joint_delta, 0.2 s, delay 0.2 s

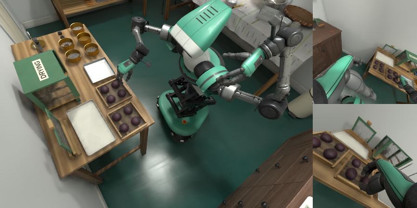R joints 111 47 -76 124 -127 81 -113, 562 -67 84, 21 5 -98, 96 18 21, 23, tips 15 28 125, 24 65 125, 6 65 125, -10 40 66, -22 39 60. L joints 75 116 31 108 -48 110 -74, 243 281 434, 46 -62 -63, -65 -72 24, 96, tips 15 12 123, 21 -106 124, 4 -106 125, -13 -107 122, -28 -104 102. Torso joints 85. Base. Camera 701 565 891, -27 -43 -86, -91 41 8

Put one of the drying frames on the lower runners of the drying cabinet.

R500503501502501499499499t500500500i499500501m500500500r500500501l500500500 L498504502500503498501500 B499494496
